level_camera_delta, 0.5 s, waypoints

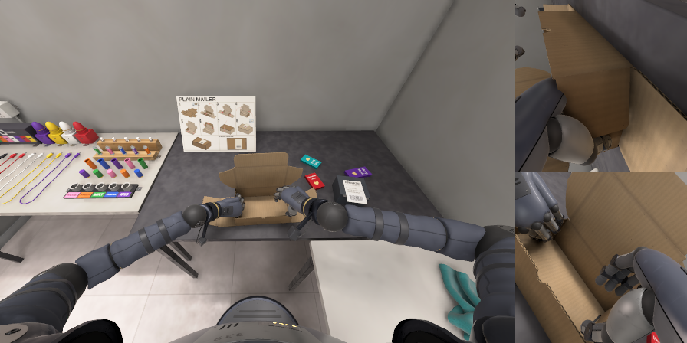R 93 556 330, -12 96 25, -54 -28 79, 47, tips 15 17 124, 21 79 125, 4 79 125, -12 80 122, -28 82 109. L -92 643 394, 4 64 77, -99 -5 9, 0, tips 11 -37 124, 21 -49 125, 5 -49 124, -12 -47 121, -27 -49 110. Base. Head 0 48. Camera 672, 0 74 67, 100 0 0

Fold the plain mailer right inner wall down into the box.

R540490525490453490502t500497500i500500500m500500500r500500499l500499500 L497513499499501500500t507465483i498519490m500507496r501504499l500500500 B500500500 E501500
